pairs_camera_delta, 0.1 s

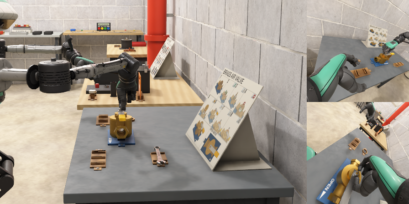R -117 33 1926, 0 98 20, -15 -19 97, 10, tips 17 29 106, 18 65 108, 7 44 74, -10 40 66, -22 39 59. L -299 -107 2270, 0 75 -66, -100 -1 -1, 67, tips 15 -6 124, 23 -87 125, 6 -88 125, -10 -41 66, -21 -39 59. Base. Camera 534, 0 -98 -20

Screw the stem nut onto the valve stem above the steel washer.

R: position x=-2 y=+0 z=+2 rotation rx=+0.1 ry=-24.7 rz=-5.1 grip=-1 thumb thumb_x=+0 thumb_y=+0 thumb_z=+0 middle middle_x=+0 middle_y=+0 middle_z=+0 ring ring_x=+0 ring_y=+0 ring_z=+0 little little_x=+0 little_y=+0 little_z=+0 | L: position x=+0 y=+0 z=+1 thumb thumb_x=+0 thumb_y=+0 thumb_z=+0 index index_x=+0 index_y=+0 index_z=+0 middle middle_x=+0 middle_y=+0 middle_z=+0 ring ring_x=+0 ring_y=+0 ring_z=-1 little little_x=+0 little_y=+0 little_z=-1 | base forward=+0 left=+0 turn_left=+0.0
